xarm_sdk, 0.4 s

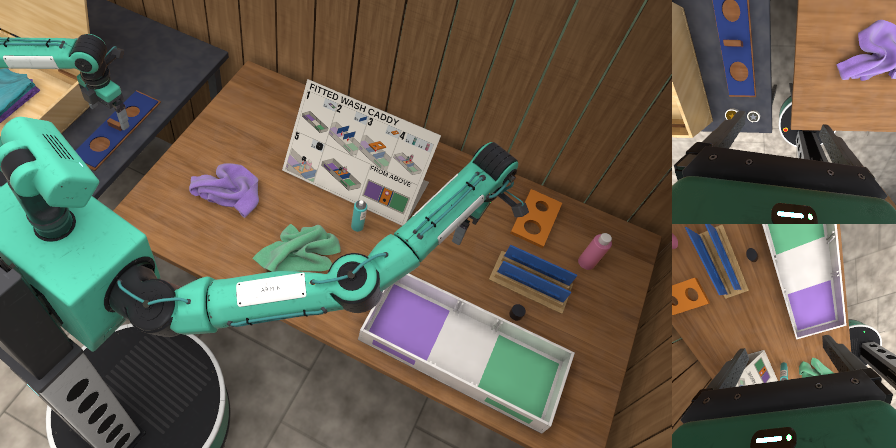R 656 -648 375, 0 0 -100, -100 -2 0, 110. L 425 311 275, -1 0 -100, -1 -100 0, 110. Base. Camera -213 -803 1562, 47 28 -84, 58 -81 6
right.set_servo_cartesian([655.9, -648.2, 375.3, 179.8, -0.1, -88.8])
right.set_gripper_position(850)
left.set_servo_cartesian([424.6, 311.3, 274.7, -180.0, 0.4, -0.5])
left.set_gripper_position(850)
base.move(0.0, 0.0, 0.0)

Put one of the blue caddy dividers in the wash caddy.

right.set_servo_cartesian([656.1, -649.2, 374.7, 179.8, -0.1, -88.8])
left.set_servo_cartesian([424.8, 310.5, 274.9, -180.0, 0.5, -0.5])
base.move(74.3, -93.0, 3.5)
